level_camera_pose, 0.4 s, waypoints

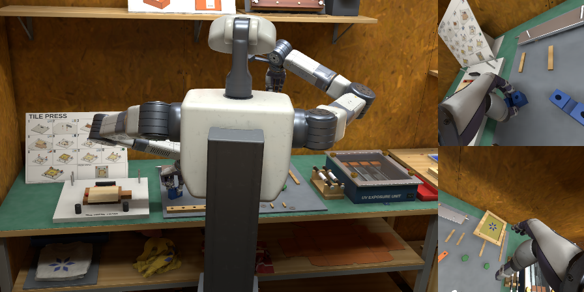R 216 463 1762, 0 100 0, 5 0 100, 96, tips 15 -12 123, 21 106 124, 4 106 125, -13 107 122, -28 104 102. L -146 832 1660, 1 100 0, 73 0 -69, 19, tips 15 -28 124, 24 -61 125, 7 -62 125, -10 -40 62, -21 -40 55. Base. Camera 869, 1 36 93, 100 -4 0
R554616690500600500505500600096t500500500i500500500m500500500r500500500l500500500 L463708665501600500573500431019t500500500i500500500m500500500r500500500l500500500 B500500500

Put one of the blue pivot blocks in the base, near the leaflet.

R554616691 L463707665500600501573500431005t502479493i498512496m499509496r500499496l500499497
